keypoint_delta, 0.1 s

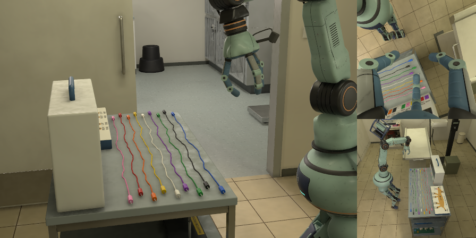R 187 293 1189, 26 96 -9, -65 10 -75, 67, tips 0 -48 147, 33 19 147, -33 19 147. Base. Camera 621, 0 30 95, 100 1 0

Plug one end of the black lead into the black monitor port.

R487519514500495469516496514t500512500i489494500m511494500 B500500500
